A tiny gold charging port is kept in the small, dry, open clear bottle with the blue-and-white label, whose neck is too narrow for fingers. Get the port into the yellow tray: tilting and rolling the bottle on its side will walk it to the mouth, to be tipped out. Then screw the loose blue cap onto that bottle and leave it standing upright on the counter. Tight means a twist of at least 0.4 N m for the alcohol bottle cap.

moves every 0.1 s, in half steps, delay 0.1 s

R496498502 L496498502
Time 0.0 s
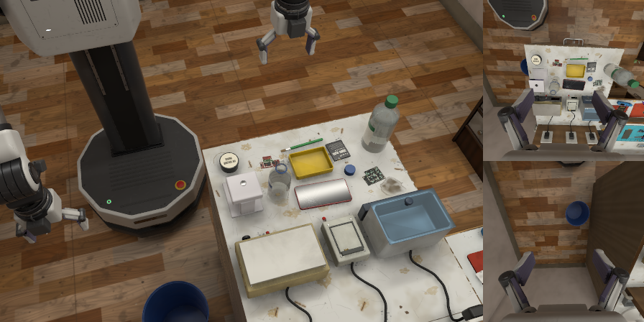C557 R403708339500600500597500526096e374614402 L525667426500600500597500526096e513589501

L498498501
L506502493497500497500
L519508478490498492500
L535516460485498487500
L550520445478498481500
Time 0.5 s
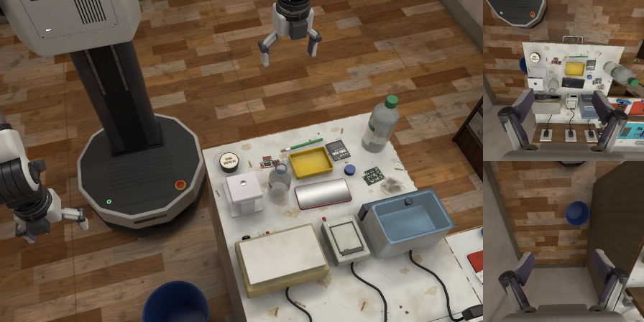C557 R403708339500600500597500526096e374614402 L528669422504600495596497527096e513589499

L562524428472498477500
L569524416466500474500
L575524404460504470500
L577520395455508468500
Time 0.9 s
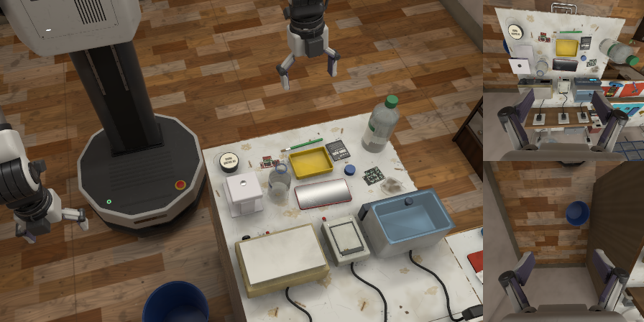C557 R403708339500600500596500526096e374614402 L543674406520595475595487529096e515593491

L572518388451514470500
L561516387447522471500
L544518388449530475500
L522520393449538479500
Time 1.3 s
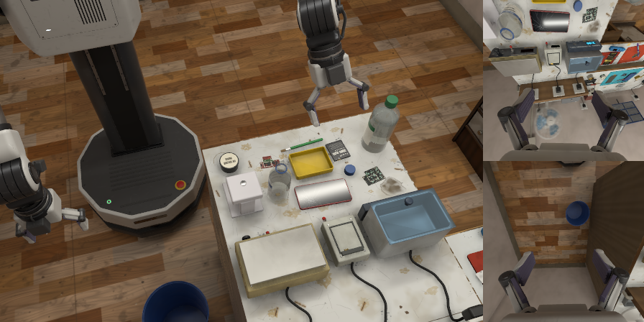C557 R403708339500600500596500526096e374614402 L555678386531579447595479523096e519599481

L498524404453546484500
L476532423458554490500
L467544447463558497500
L464560474470560502500
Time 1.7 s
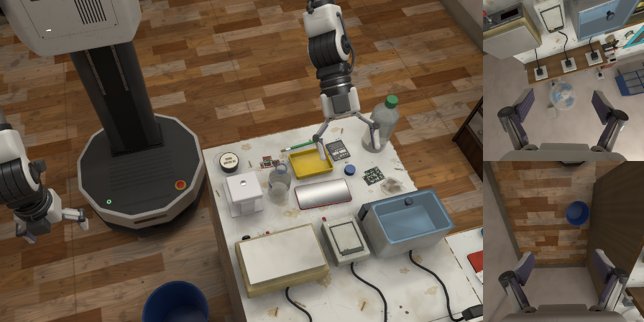C557 R403708339500600500596500526096e374614402 L554684367515558420596473499096e523610472

L463572506479560507500
L460580533488560512500
L458584557494558516500
L456584573501554517500
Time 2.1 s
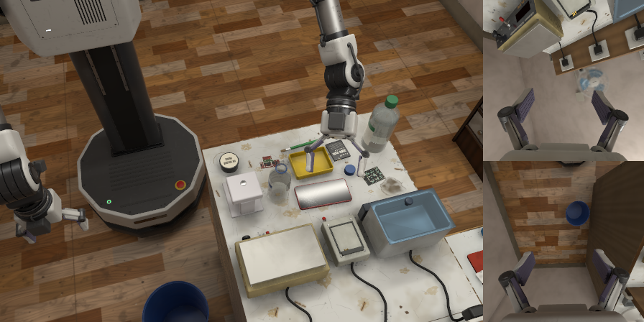C557 R403708339500600500596500526096e374613402 L547699369478547415590477464096e529624468

L458578583507550516500
L464570589512546517500
L469558587514540516500
L475546580514534516500
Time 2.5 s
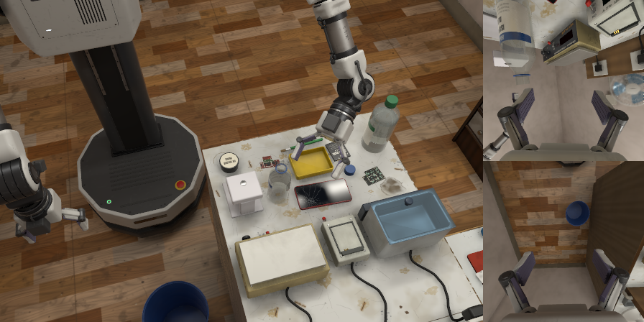C557 R403708339500600500597500526096e374614402 L540714384447547429576489436096e532636468

L481534566512526512500
L486522550510518508500
L490512531506510504500
hold
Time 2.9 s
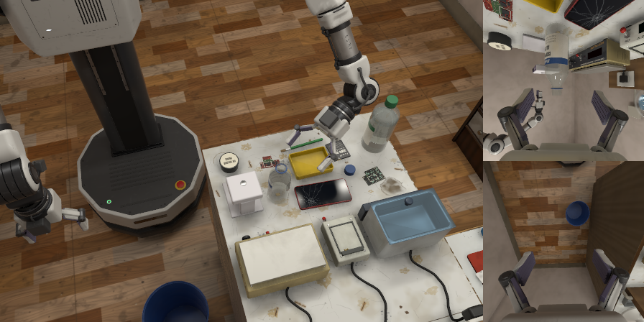C557 R403708339500600500596500526096e374614402 L537721396434547442566499425096e533640468

hold
hold
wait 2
L497494503
L495494504
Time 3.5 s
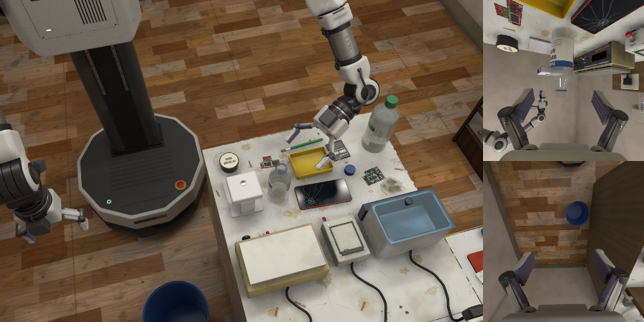C557 R403708339500600500597500526096e374614402 L537722397433547443565500424096e533640468

L495494504
hold
hold
hold
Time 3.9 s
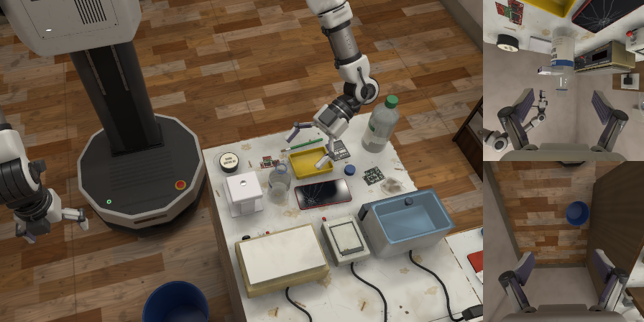C557 R403708339500600500597500526096e374614402 L536721397433547443565500424096e533640469

L480514489500500500490
L461530476
L444544464
L441548461
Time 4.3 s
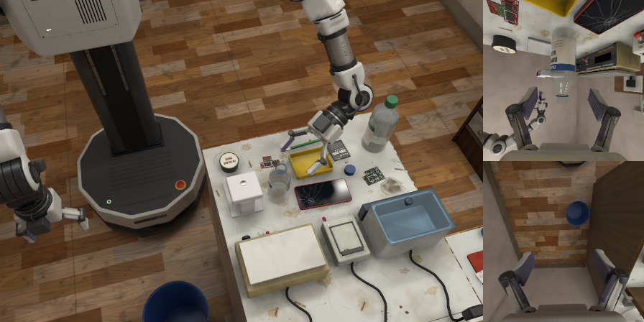C557 R403708339500600500597500526096e374614402 L530727392432547443565500424086e531642462

L449542466500500500500
L460532474
L473520484
L480512489
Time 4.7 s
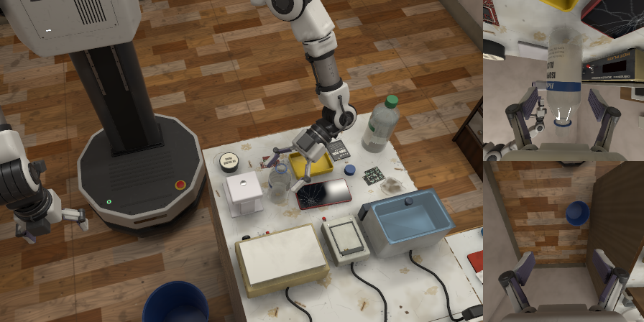C557 R403708339500600500596500526096e374614402 L522734386432547443564500423086e526646453

R497498503 L489504496
hold
hold
L498498501500500500460
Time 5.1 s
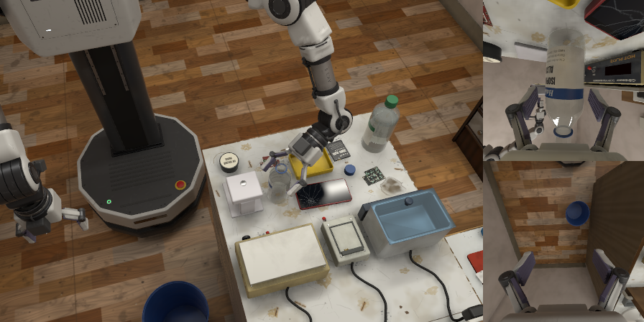C557 R403708339500600500597500526096e374613402 L521735385432547443564500424086e526646452

hold
hold
hold
hold
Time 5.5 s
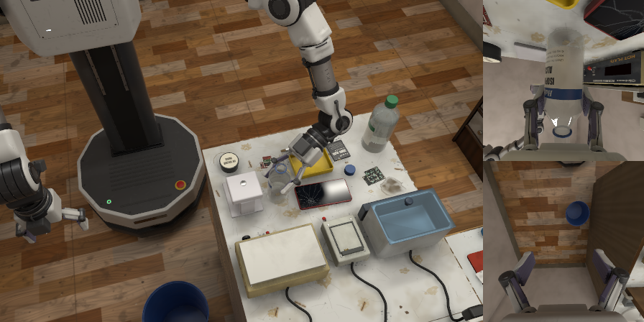C557 R403708339500600500597500526096e374613402 L521735385432547443564500423055e525647452

hold
L499464503488502488500
L503436503473506475500
L519428507460508461500
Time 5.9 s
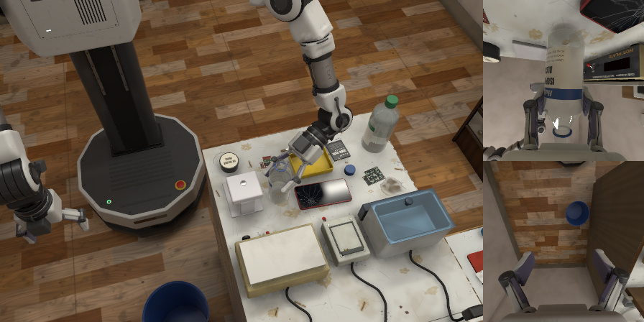C557 R403708339500600500596500526096e374613402 L522730385435547440563489423055e527641456

L534444513452512452500
L553476515451512445500
L565506517451512441500
L570522519455512439500
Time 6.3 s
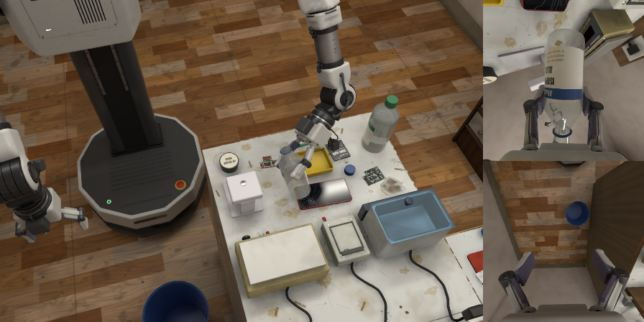C557 R403708339500600500597500526096e374614402 L532724388447547429544444430055e532637467

L569524521458512438500
L567524522461512434500
L565526521464512431500
L554534517468510429500
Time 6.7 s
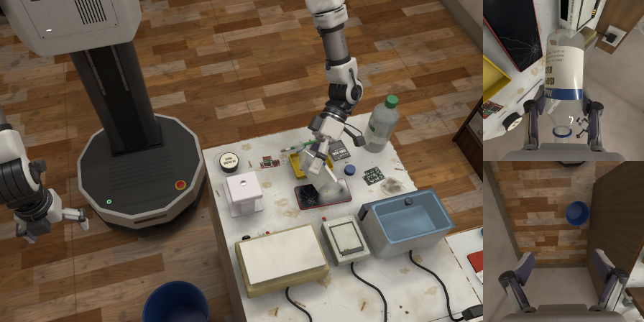C557 R403708339500600500596500526096e374614402 L546730392462547420505415447055e535641473

L543540511473510431500
L528540509480508441500
L516532506486506456500
L504516505491502475500
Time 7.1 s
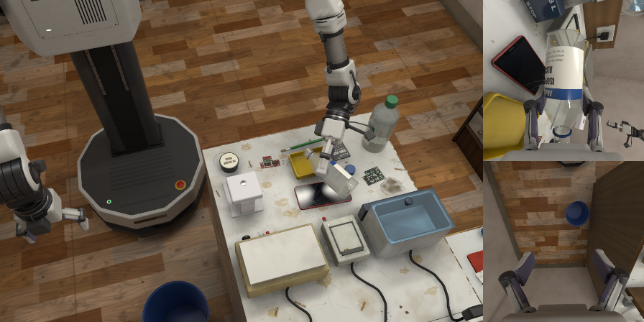C557 R403708339500600500596500526096e374614402 L553738394476547415467414461055e536646472

hold
L497496503499500498500
hold
L498498501
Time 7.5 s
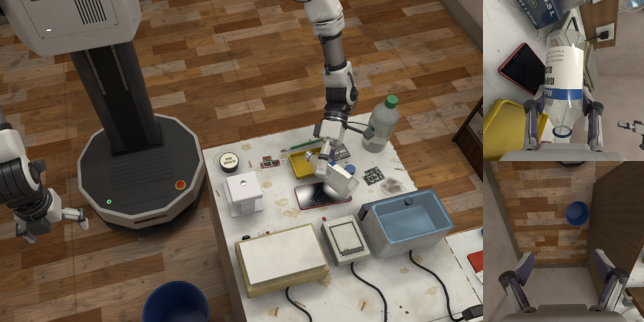C557 R403708339500600500597500526096e374614402 L553738394477547415463415463055e536646472

hold
hold
L496498502499504492500
L496500502494510483500
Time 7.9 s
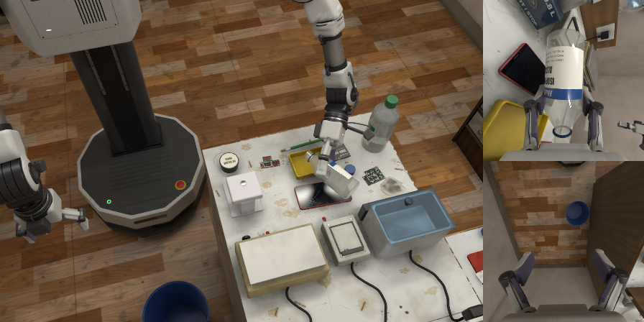C557 R403708339500600500597500526096e374614402 L553739394477547415460416464055e535647472

L496504502492514473500
L496508502492518468500
L498508501491518465500
L498508501491520465500
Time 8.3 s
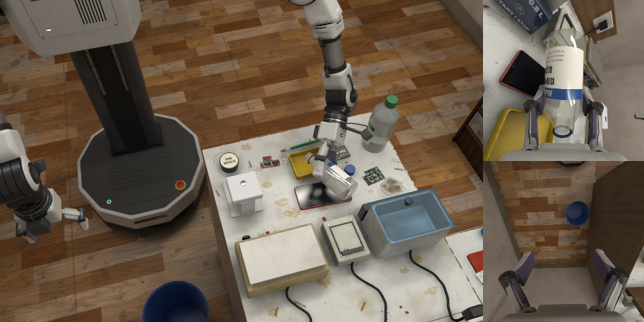C557 R403708339500600500597500526096e374614402 L553741393477547415441424474055e535648470

L497508503491518465500
L495506504491518465500
L493504503489518466500
L488502503487520466500
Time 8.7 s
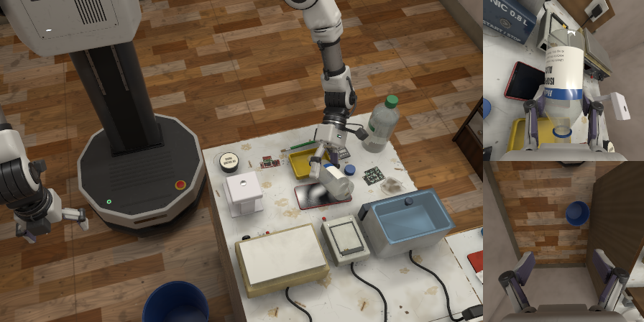C557 R403708339500600500597500526096e374614402 L553743394478547415422439487055e535649469

L486498502484520465500
L482496504484518465500
L480494505483516468500
L480492505481516469500
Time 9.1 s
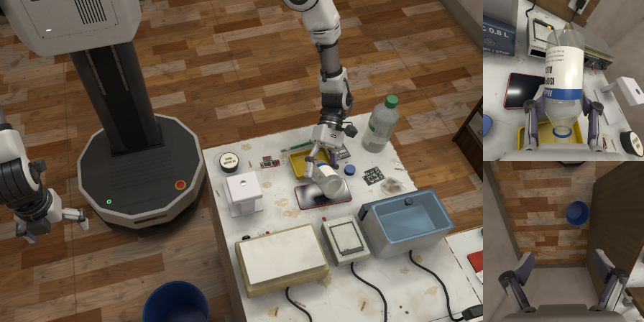C557 R403708339500600500596500526096e374614402 L550743394477543413409459503055e535650469

L481492506480516470500
L484490507476514471500
L485486511471512476500
L486484513469510479500
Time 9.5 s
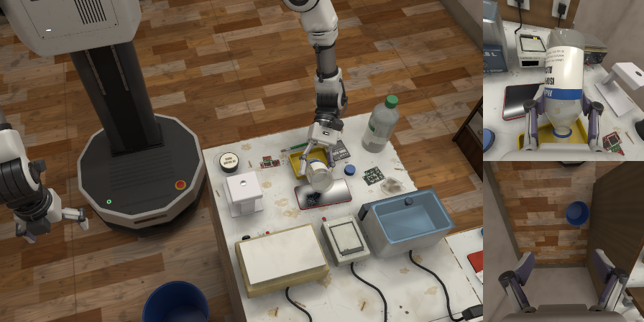C557 R403708339500600500597500526096e374614402 L547741395476533409404480518055e535652469

L489484514468508484500
L491482515466504489500
L496482515466502498500
L498484514467500504500
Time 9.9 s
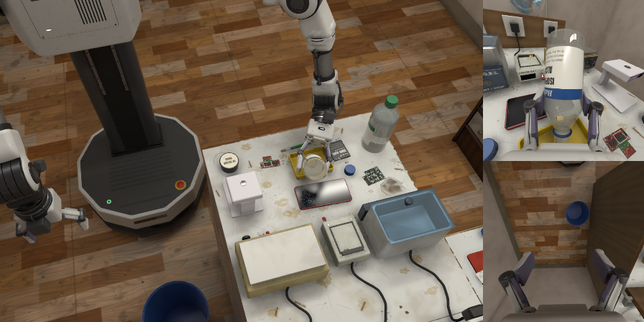C557 R403708339500600500596500526096e374614402 L546738398475515404403492524055e535657468

L499486512472500506500
L498490510478500505500
L499492507
hold
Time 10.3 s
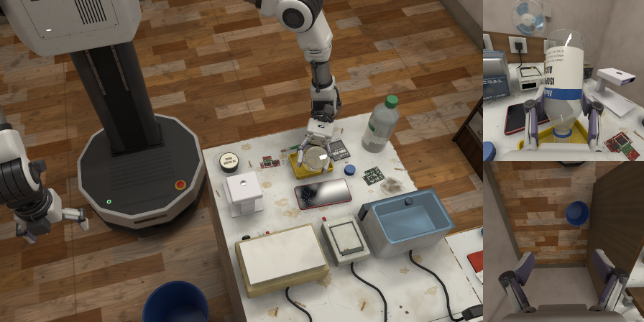C557 R403708339500600500596500526096e374614402 L546737400475499403404493525055e533663465

hold
hold
hold
hold
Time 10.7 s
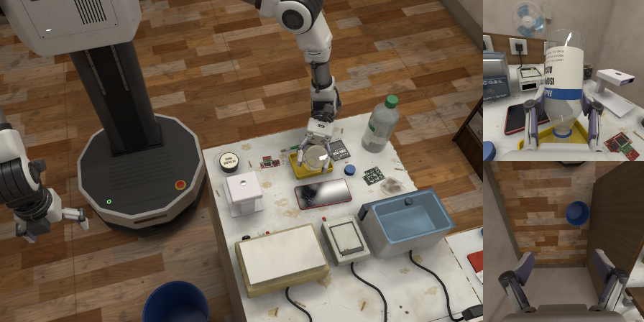C557 R403708339500600500596500526096e374614402 L546736400475499403404493525055e533663465

L484472494507500516500
R500502504502502499500 L467446486516500535500
R506514517510510493500 L444430477524502553500
R513532534522522486500 L422432469530502566500
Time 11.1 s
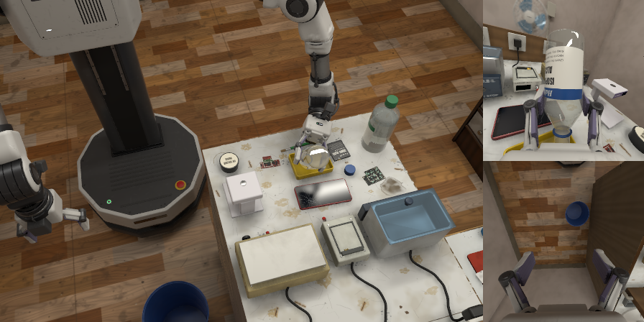C557 R404709340501600503597498524096e374614401 L541729397475503403407471523055e535653470

R526548548536534477500 L406444462533500573500
R536556556544540471500 L397456457533498573500
R542554558549544471500 L393466454533496573500
R545546554550544471500 L393468454535496572500
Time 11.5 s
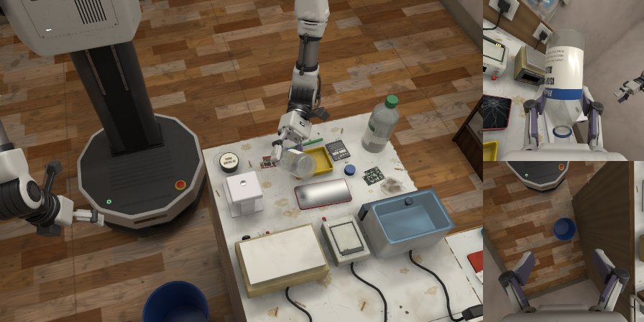C557 R410719350521594527598480495096e372623395 L521720388474511404434426509055e533640469

R547538551552544470500 L392468455535494572500
R547530545552544470500 L392468455534490570500
R545522537552544470500 L392468455534488570500
R545516526551544468500 L392468455536486569500
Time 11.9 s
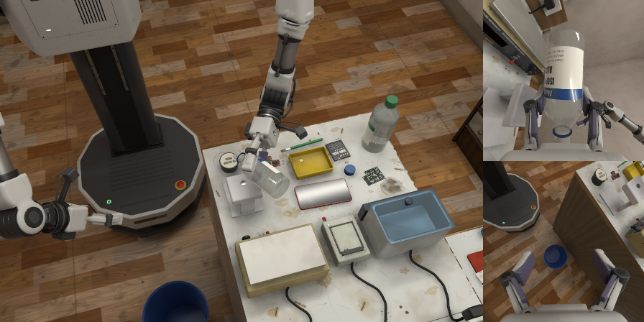C557 R420726359548574547586471457096e369635390 L500714378472520406478403486055e522628454

R541512517551544468500 L393468454535486568500
R540508510553544467500 L393468454536484569500
R535504500550544466500 L393468454535480568500
R533504491550544464500 L396470455535478568500
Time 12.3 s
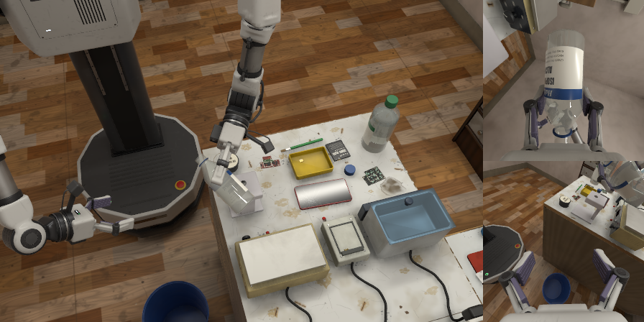C557 R429728360575544549562477425096e366648386 L480708368471530409527411462055e500616437

R534504482550544464500 L403478461535478568500
R540504477550544464500 L417492467534476566500
R568504485542538468500 L438510475534474566500
R593504497532530474500 L457526482536472565500
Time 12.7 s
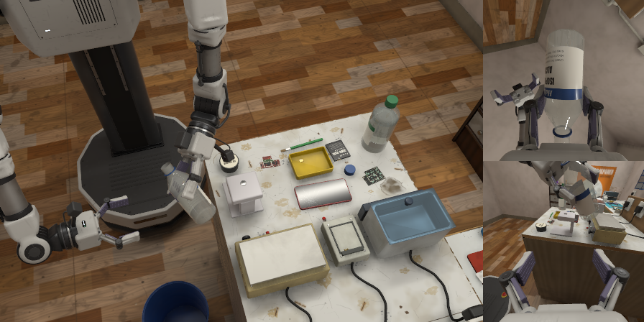C557 R438729356593510534535494407096e366663386 L463706360471538412569445453055e476609427

R605500514519520483500 L468538488537470567500
R594496523 L476542491534470561500
R571494525503504497500 L480534494529474550500
R547494521501502497460 L483524497521480537500
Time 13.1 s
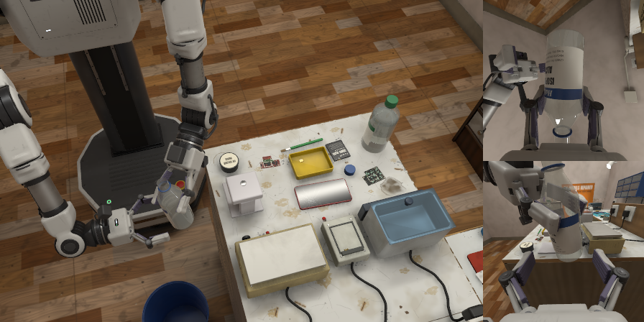C557 R457729360596501527527500404096e375671391 L458715358470545416592490462055e468613423

R524494513501502497460 L488512499512488521500
R508496507500502500460
R500498504500502500460
R500498504500500500490
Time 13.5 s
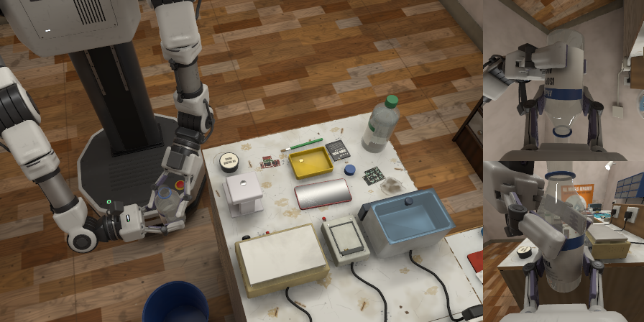C557 R460729361597500526526500403056e377671392 L456716357470547417594500466055e467614422

R500498504500500500490 L498498501
R499498503500500500490
hold
hold
hold
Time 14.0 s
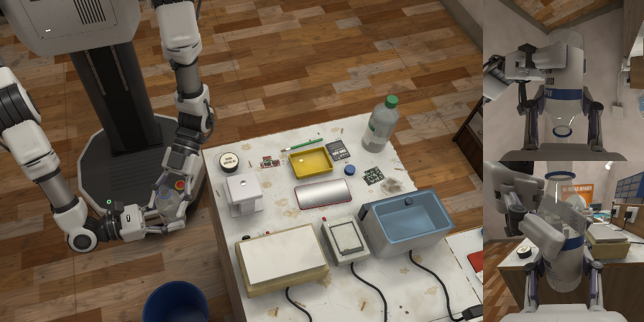C557 R460729361596500526526500404055e377672393 L457716357470547417594500466055e467614422

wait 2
L496496502500500500513
hold
R497496503
hold
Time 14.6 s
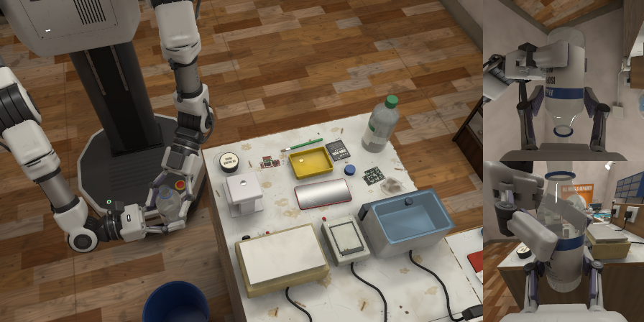C557 R460729361596500526526500404055e377672393 L456716357470547417594500466068e466614422

L505492515498500501518
L513478538
L521464561
L529454574
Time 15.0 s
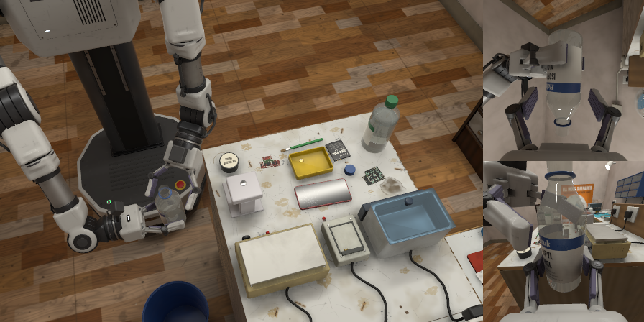C557 R460729361596500526526501404055e377672393 L459713364470547417594500466086e471610425

L540446563
L555438534
L561438508502502499460
L557444496502502499460
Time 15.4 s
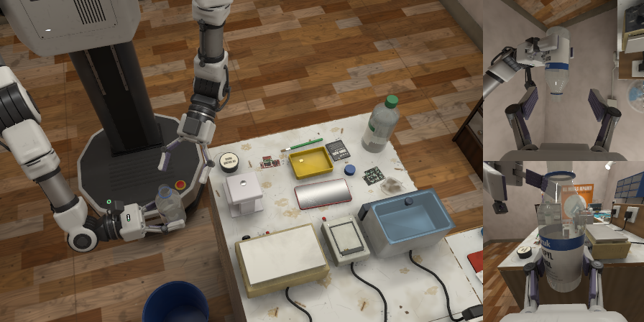C557 R460729361596500526526500404055e377672393 L469701372470547417594500466085e488600440

L541460494500500500460
L519478498
hold
hold
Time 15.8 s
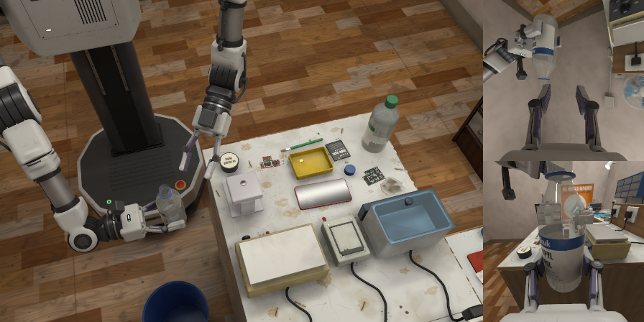C557 R460729361596500526526500404055e377672393 L475696371470547417594501466045e494598446

hold
hold
hold
L501500502502498499500
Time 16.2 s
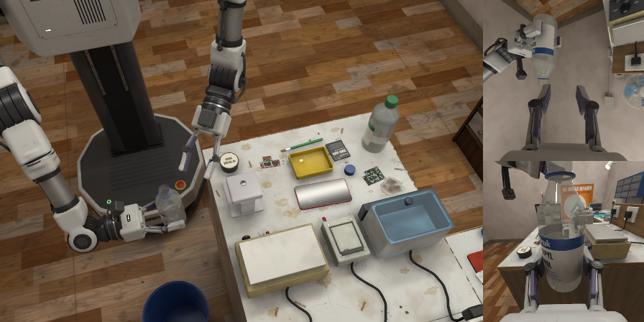C557 R460729361596500526526500404055e377672393 L475696371470547417594501466045e494598446

L514508496504494500500
L539520484512486501500
L571538477520474504500
L604554473527462505500
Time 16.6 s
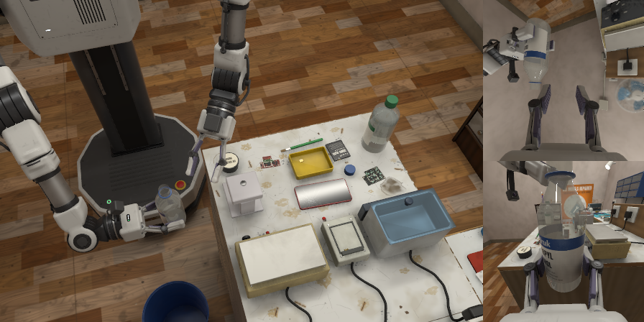C557 R460729361596500526526500404055e377672393 L482701368477553418597504475045e496600446

L633568475533448509500
L657578484540436515500
L675582499544426520500
L687584520546416523500
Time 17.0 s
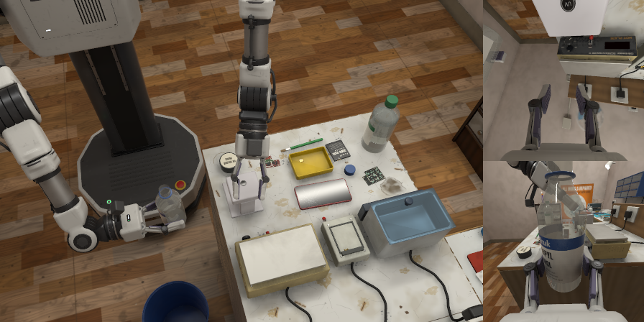C557 R460729361597500526526500403055e377671393 L512716364500571429597516516045e505610445

L691582543546406528500
L683576564545402530500
R497496503499500498500 L668566580542400534500
L646554590539402533500
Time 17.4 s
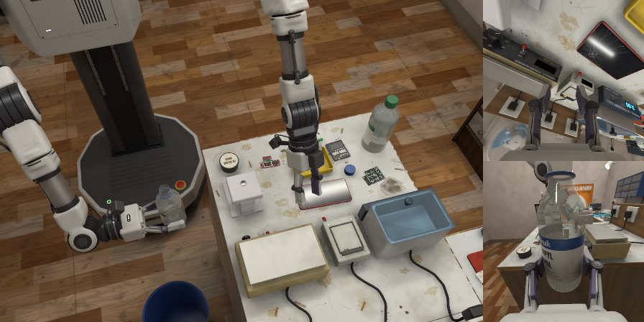C557 R460729361597500526526500403055e377671392 L548732376517590460562521575045e515624446

L619540598534406531500
L596528599531412530500
L573516594526422528500
L554506581522434523500
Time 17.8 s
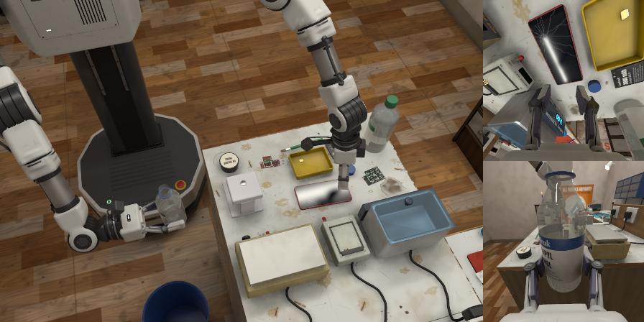C557 R460729361597500526526500403055e377672392 L569739395510599489505510599045e522637449

L539500566517448519500
L524496548513462514500
L513496534508474507500
L504496518503488503500
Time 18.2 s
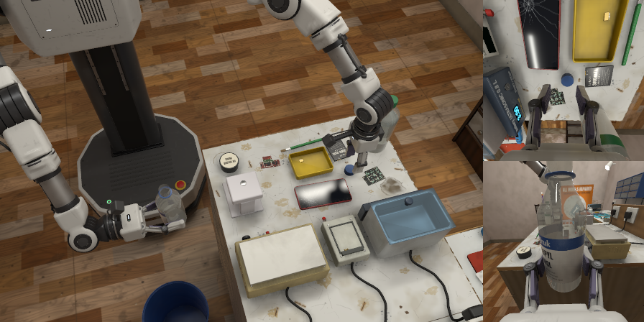C557 R460729361597500526526500403055e377672392 L575739405500600499476501597045e525643452

hold
hold
L495500504
L496518506
L497540508
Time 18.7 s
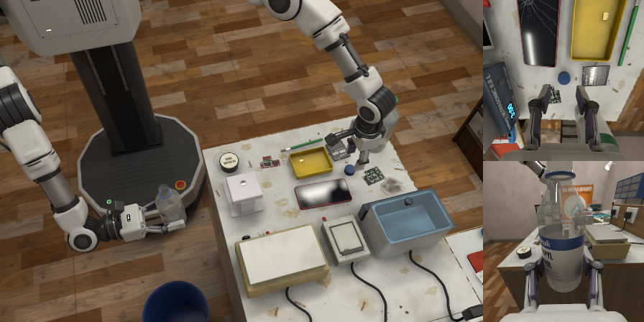C557 R460729361597500526526500403055e377672392 L576739406500600500474500597045e525644452

L499554507
L500554504
L497542503
L495524502
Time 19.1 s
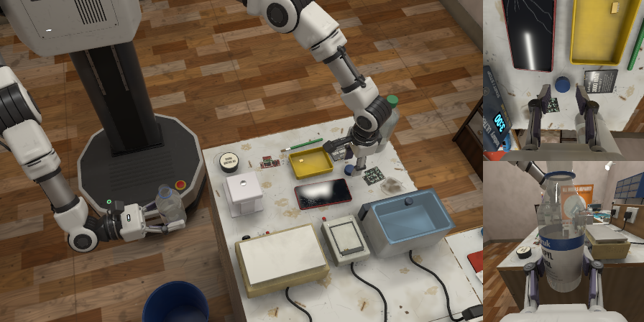C557 R460729361597500526526500403055e377672392 L576750407500600500474500597045e524653449

L495508502
hold
hold
L497496503500498500460
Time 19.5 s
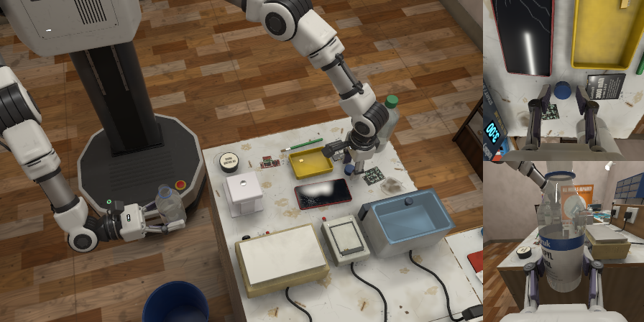C557 R460729361596500526526500403055e377672392 L576753407500600500474500597045e524654449

L497496503500498500460
L497496503500500500460
L497498503500500500471
hold
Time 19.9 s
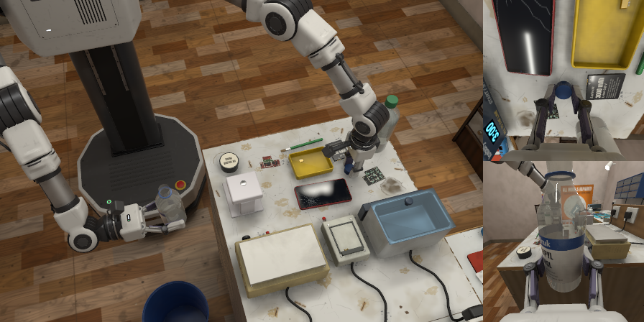C557 R460729361597500526526500403055e377672393 L576753407500600500474500596028e524655449

hold
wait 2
L489464500
L479432497500496500500
L450406486500488500500
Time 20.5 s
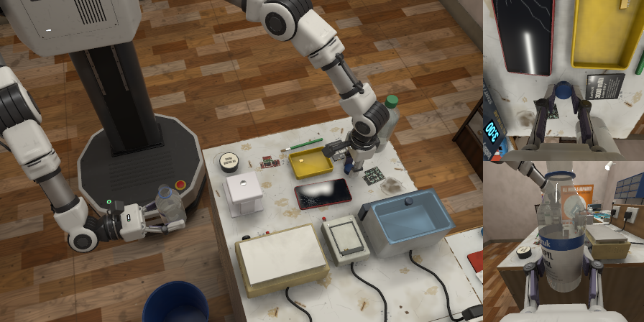C557 R460729361596500526526500404055e377672393 L575749406500600500473500596028e525648450

L418406474502480499500
L393414463502474499500
L380426458501470502500
L375436456501468502500
